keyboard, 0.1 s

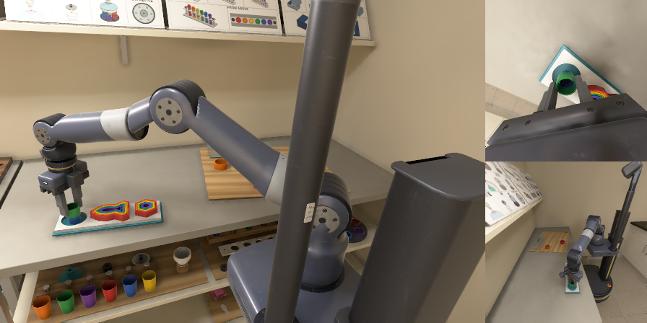R -435 501 684, -1 100 1, 32 0 95, 36. Base. Camera 558, 3 44 90, 100 -7 0

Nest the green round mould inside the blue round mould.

> f3 x10
